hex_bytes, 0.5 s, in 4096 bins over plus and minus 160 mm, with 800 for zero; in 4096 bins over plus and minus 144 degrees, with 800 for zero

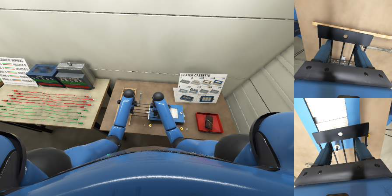R 73 777 355, -1 100 1, -10 1 -99, 62. L -125 777 375, -1 100 -1, 10 1 99, 62. Base. Camera 893, 0 85 53, 100 0 0

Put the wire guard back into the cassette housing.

DE17208037FD7FF7FB7902208CF7FE8008037F576B800800800
